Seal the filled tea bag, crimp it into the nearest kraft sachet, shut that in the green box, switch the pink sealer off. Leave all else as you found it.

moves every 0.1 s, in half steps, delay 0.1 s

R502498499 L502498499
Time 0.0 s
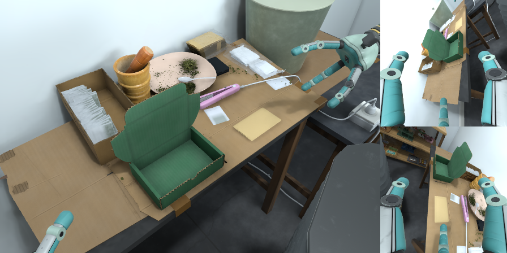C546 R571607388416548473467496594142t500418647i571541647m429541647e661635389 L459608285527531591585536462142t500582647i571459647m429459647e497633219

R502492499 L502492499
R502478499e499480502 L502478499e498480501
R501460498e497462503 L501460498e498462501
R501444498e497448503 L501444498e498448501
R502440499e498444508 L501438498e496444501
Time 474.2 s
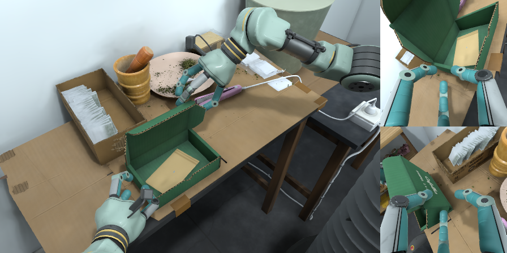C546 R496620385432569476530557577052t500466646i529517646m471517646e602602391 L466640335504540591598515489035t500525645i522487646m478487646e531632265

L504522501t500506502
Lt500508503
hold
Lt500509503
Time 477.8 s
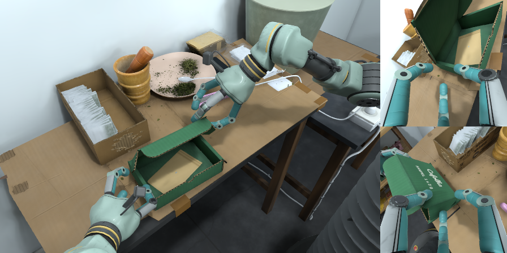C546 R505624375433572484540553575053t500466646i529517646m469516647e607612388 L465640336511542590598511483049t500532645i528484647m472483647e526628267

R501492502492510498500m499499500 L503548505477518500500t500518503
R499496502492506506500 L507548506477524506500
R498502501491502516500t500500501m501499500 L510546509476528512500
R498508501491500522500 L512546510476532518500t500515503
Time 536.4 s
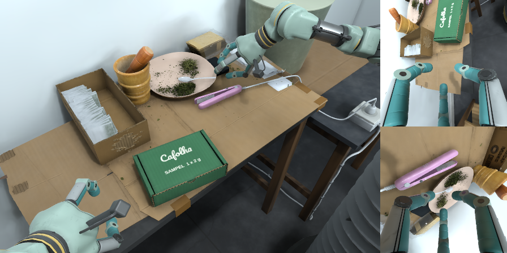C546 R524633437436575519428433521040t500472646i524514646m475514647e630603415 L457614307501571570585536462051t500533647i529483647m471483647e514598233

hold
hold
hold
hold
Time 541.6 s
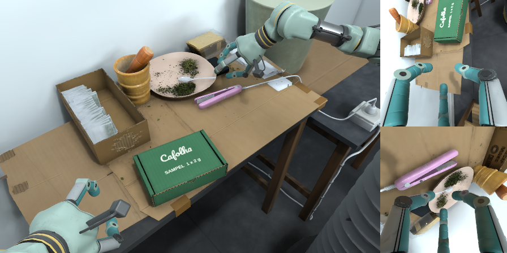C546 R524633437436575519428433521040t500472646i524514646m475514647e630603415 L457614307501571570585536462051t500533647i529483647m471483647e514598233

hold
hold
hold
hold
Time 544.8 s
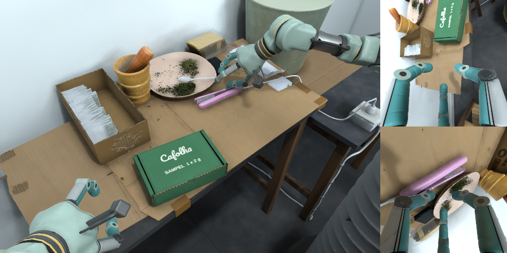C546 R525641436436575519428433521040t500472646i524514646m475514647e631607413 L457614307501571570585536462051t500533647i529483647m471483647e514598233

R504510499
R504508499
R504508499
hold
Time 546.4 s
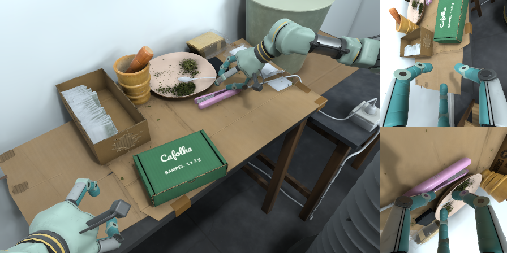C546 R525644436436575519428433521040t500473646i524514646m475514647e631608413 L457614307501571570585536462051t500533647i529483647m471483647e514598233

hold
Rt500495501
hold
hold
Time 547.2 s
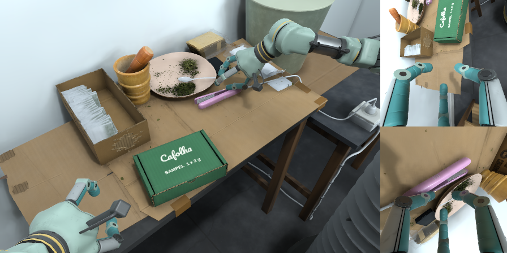C546 R525644436436575519429433521040t500472647i524514646m475514647e631608413 L457614307501571571585536462051t500533647i529483647m471483647e514598233

hold
hold
hold
hold
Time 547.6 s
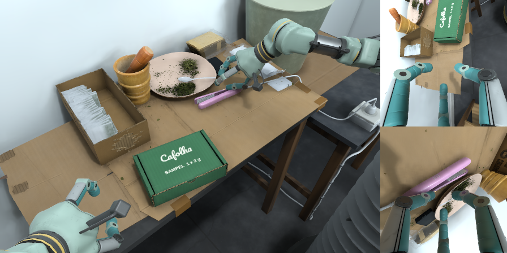C546 R525644436436575519429433521040t500472647i524514646m475514647e631608413 L457614307501571570585536462051t500533647i529483647m471483647e514598233

Rt500494501
hold
hold
hold
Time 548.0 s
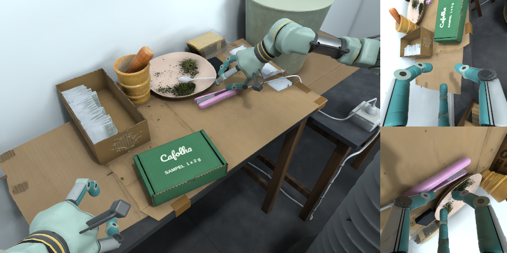C546 R525644436436575519429433521040t500472646i524514646m475514647e631608413 L457614307501571571585536462051t500533647i529483647m471483647e514598233

hold
hold
hold
hold
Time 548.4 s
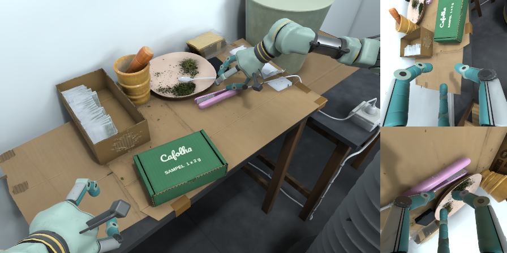C546 R525644436436575519429433521040t500472646i524514646m475514647e631608413 L457614307501571571585536462051t500533647i529483647m471483647e514598233

Rt500495502
hold
hold
hold
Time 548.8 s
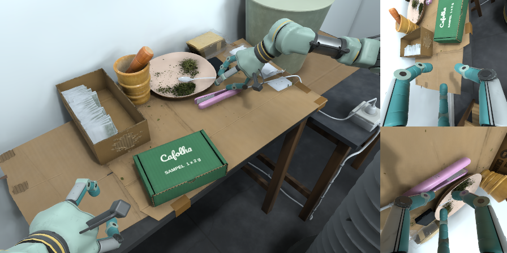C546 R525644436436575519429433521040t500472647i524514646m475514647e631608413 L457614307501571570585536462051t500533647i529483647m471483647e514598233

hold
hold
hold
hold
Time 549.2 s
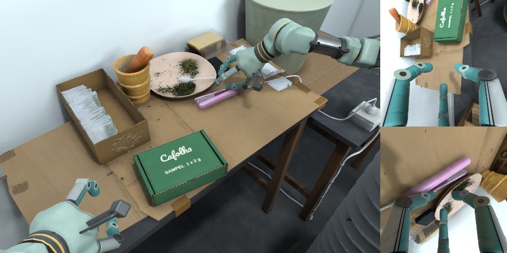C546 R525644436436575519429433521040t500472647i524514646m475514647e631608413 L457614307501571570585536462051t500533647i529483647m471483647e514598233

Rt500495501
hold
hold
R502492499
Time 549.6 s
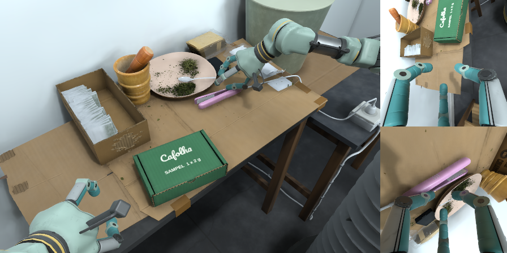C546 R525644436436575519429433521040t500472647i524514646m475514647e631608413 L457614307501571571585536462051t500533647i529483647m471483647e514598233

R502480499
R502462499
R504446499499502502500
R514438494494508505500t500503499
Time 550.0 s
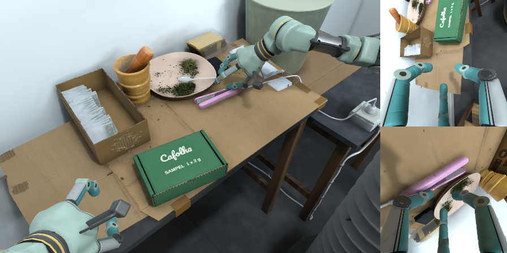C546 R525641436436575519428434521043t500468648i524514646m475514647e631607413 L457614307501571570585536462051t500533647i529483647m471483647e514598233

R526440489489514507500i502501500m499501500
R539448482483522509500
R548456479478528510500
R553462476474532511500
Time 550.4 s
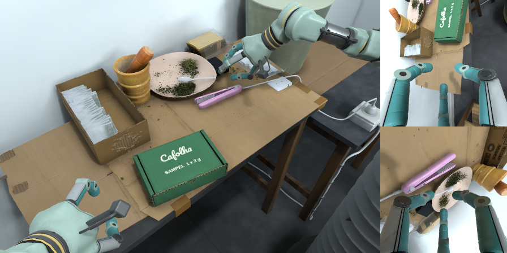C546 R528631434435573520433432531043t500470647i525514646m475515647e634606416 L457614307501571571585536462051t500533647i529483647m471483647e514598233

R555466475474532511500t500499500i501501500m499501500
R555466475474532511500
R555468477474532511500t500498500i501501500m498501500
R553466476474532511500t500499500
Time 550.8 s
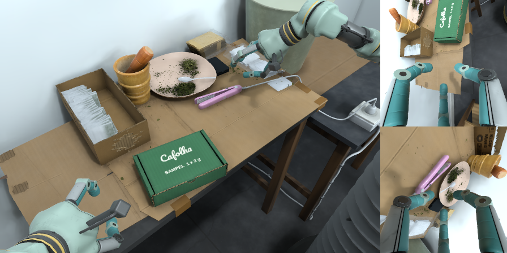C546 R538625430434572521446435553045t500470647i526515646m474515647e641609417 L457614307501571570585536462051t500533647i529483647m471483647e514598233

R553466476474532511500t500499500i501501500
R554466474474532511500
R555466475474532511500t500499500i502501500m499500500
R555466475474532511500t500499500
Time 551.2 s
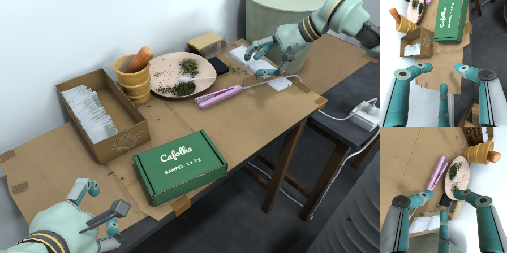C546 R547619425434571523463442573048t500468647i527516646m473516647e647611417 L457614307501571570585536462051t500533647i529483647m471483647e514598233

R555466475474532511500t500498500m499501500
R553466476474532511500
R553468476474532511500
R546472478477528508500
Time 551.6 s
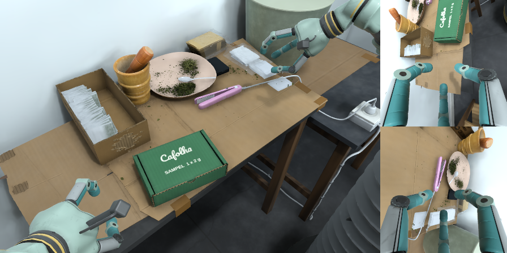C546 R557613421433570525483453587051t500466647i529517646m472517647e652611418 L457614307501571571585536462051t500533647i529483647m471483647e514598233

R536476484481522507500
R522484490488514505500
hold
hold
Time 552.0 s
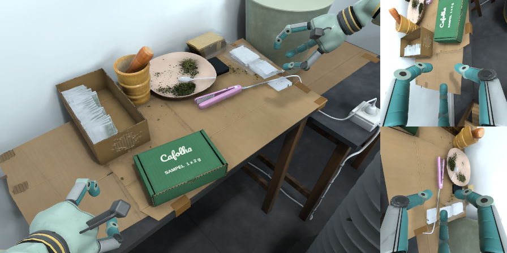C546 R563609418434570526499464593051t500466647i529517646m471517647e655610420 L457614307501571571585536462051t500533647i529483647m471483647e514598233

hold
hold
hold
hold
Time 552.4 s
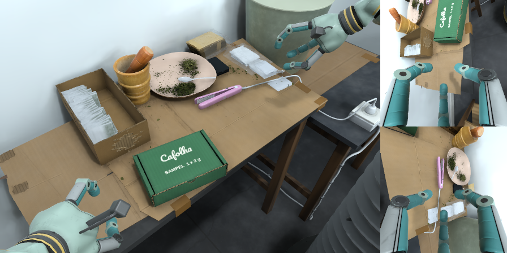C546 R563609418434570526499464593051t500466647i529517646m471517647e655610420 L457614307501571570585536462051t500533647i529483647m471483647e514598233

hold
hold
hold
hold
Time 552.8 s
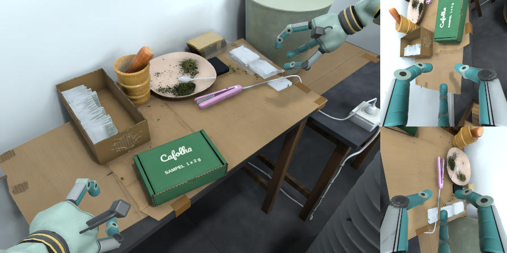C546 R563609418434570526499464593051t500466647i529517646m471517647e655610420 L457614307501571570585536462051t500533647i529483647m471483647e514598233

hold
hold
hold
hold
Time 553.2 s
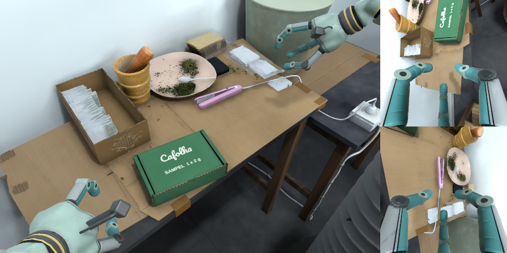C546 R563609418434570526499464593051t500466647i529517646m471517647e655610420 L457614307501571570585536462051t500533647i529483647m471483647e514598233

hold
hold
hold
hold
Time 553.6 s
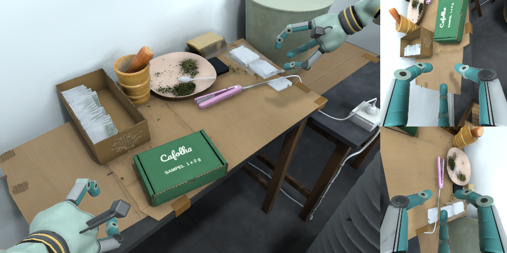C546 R563609418434570526499464593051t500466647i529517646m471517647e655610420 L457614307501571570585536462051t500533647i529483647m471483647e514598233

hold
hold
hold
hold
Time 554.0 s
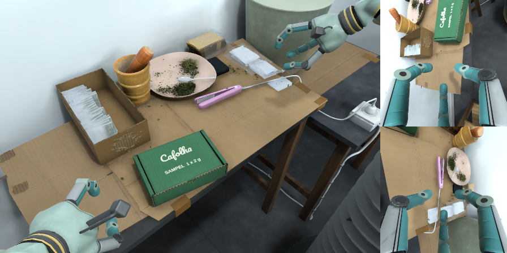C546 R563609418434570526499464593051t500466647i529517646m471517647e655610420 L457614307501571570585536462051t500533647i529483647m471483647e514598233

hold
hold
hold
hold
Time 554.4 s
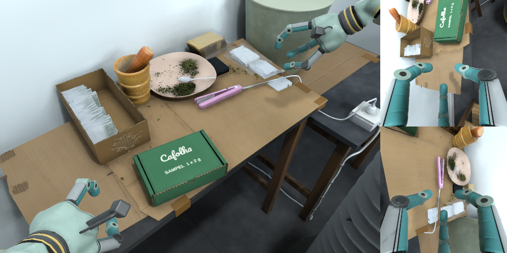C546 R563609418434570526499464593051t500466647i529517646m471517647e655610420 L457614307501571570585536462051t500533647i529483647m471483647e514598233

hold
hold
hold
hold
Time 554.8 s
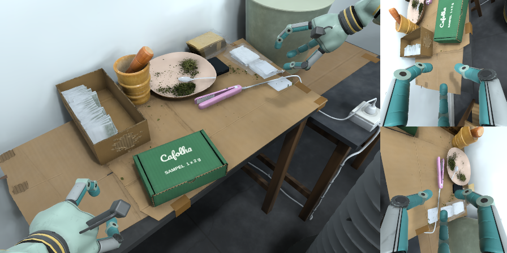C546 R563609418434570526499464593051t500466647i529517646m471517647e655610420 L457614307501571570585536462051t500533647i529483647m471483647e514598233

hold
hold
hold
hold
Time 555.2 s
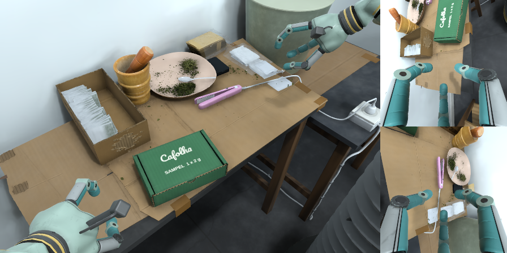C546 R563609418434570526499464593051t500466647i529517646m471517647e655610420 L457614307501571570585536462051t500533647i529483647m471483647e514598233

hold
hold
hold
hold
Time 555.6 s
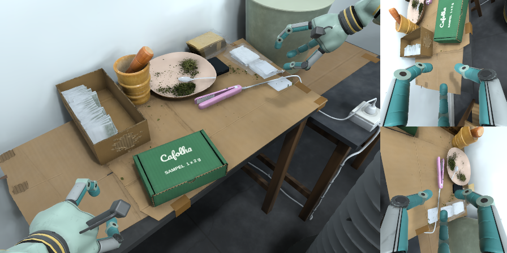C546 R563609418434570526499464593051t500466647i529517646m471517647e655610420 L457614307501571570585536462051t500533647i529483647m471483647e514598233

hold
hold
hold
hold
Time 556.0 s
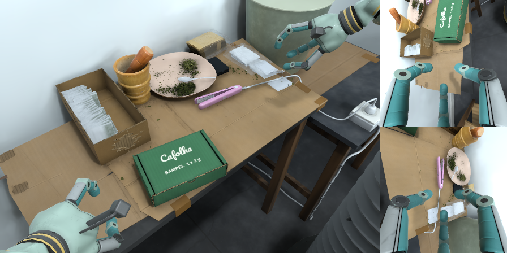C546 R563609418434570526499464593051t500466647i529517646m471517647e655610420 L457614307501571570585536462051t500533647i529483647m471483647e514598233

hold
hold
hold
hold
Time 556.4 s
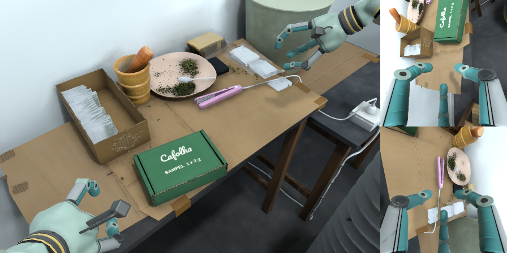C546 R563609418434570526499464593051t500466647i529517646m471517647e655610420 L457614307501571570585536462051t500533647i529483647m471483647e514598233

hold
hold
hold
hold
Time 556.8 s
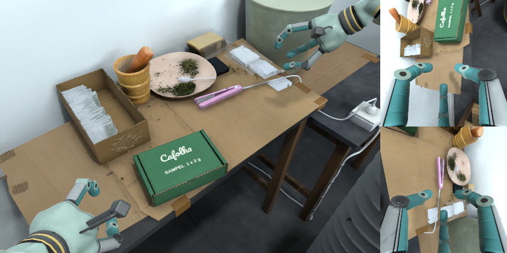C546 R563609418434570526499464593051t500466647i529517646m471517647e655610420 L457614307501571570585536462051t500533647i529483647m471483647e514598233

hold
hold
hold
hold
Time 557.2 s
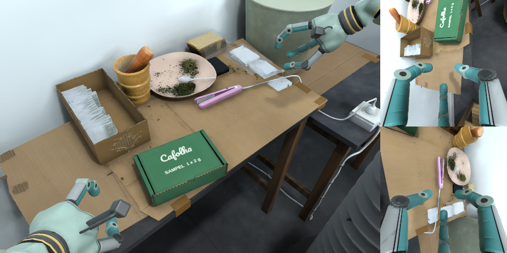C546 R563609418434570526499464593051t500466647i529517646m471517647e655610420 L457614307501571570585536462051t500533647i529483647m471483647e514598233

hold
hold
hold
hold
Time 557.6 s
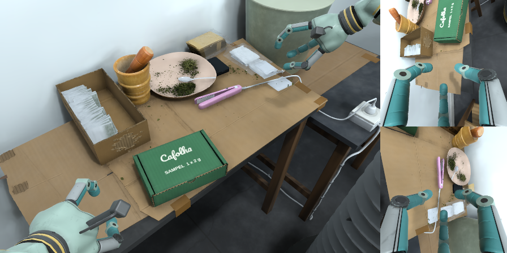C546 R563609418434570526499464593051t500466647i529517646m471517647e655610420 L457614307501571570585536462051t500533647i529483647m471483647e514598233

hold
hold
hold
hold
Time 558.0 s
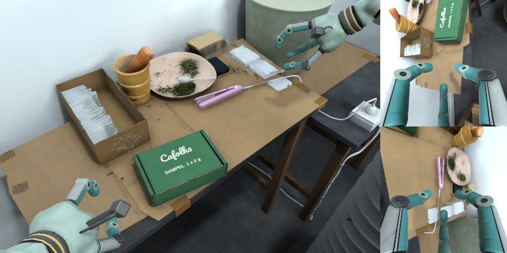C546 R563609418434570526499464593051t500466647i529517646m471517647e655610420 L457614307501571570585536462051t500533647i529483647m471483647e514598233

hold
hold
hold
hold
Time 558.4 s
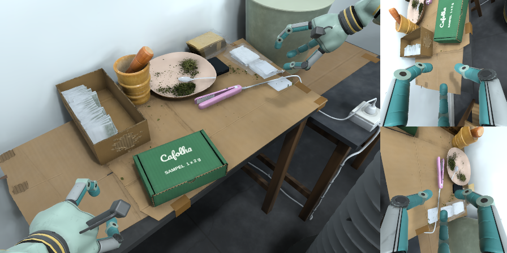C546 R563609418434570526499464593051t500466647i529517646m471517647e655610420 L457614307501571570585536462051t500533647i529483647m471483647e514598233

hold
hold
hold
hold
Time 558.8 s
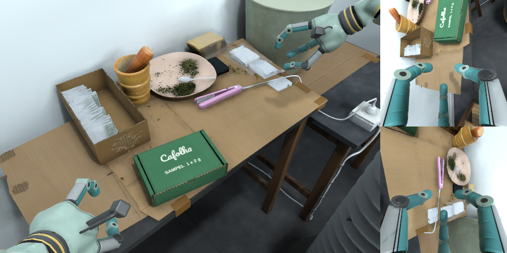C546 R563609418434570526499464593051t500466647i529517646m471517647e655610420 L457614307501571570585536462051t500533647i529483647m471483647e514598233

hold
hold
hold
hold
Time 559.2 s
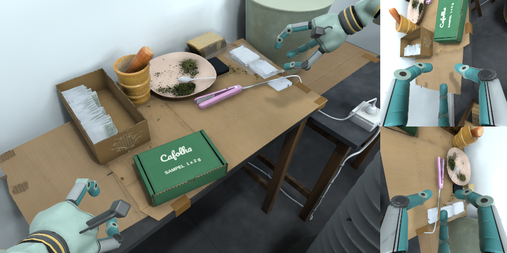C546 R563609418434570526499464593051t500466647i529517646m471517647e655610420 L457614307501571570585536462051t500533647i529483647m471483647e514598233

hold
hold
hold
hold
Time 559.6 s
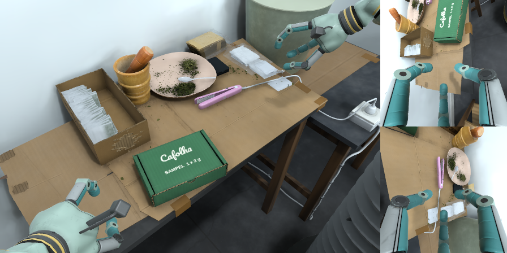C546 R563609418434570526499464593051t500466647i529517646m471517647e655610420 L457614307501571570585536462051t500533647i529483647m471483647e514598233

hold
hold
hold
hold
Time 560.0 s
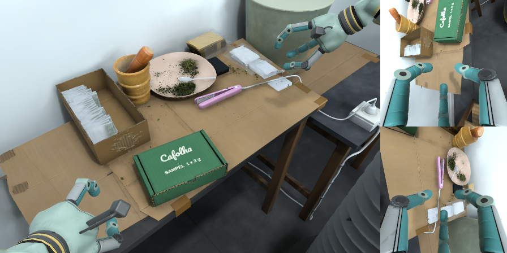C546 R563609418434570526499464593051t500466647i529517646m471517647e655610420 L457614307501571570585536462051t500533647i529483647m471483647e514598233

hold
hold
hold
hold
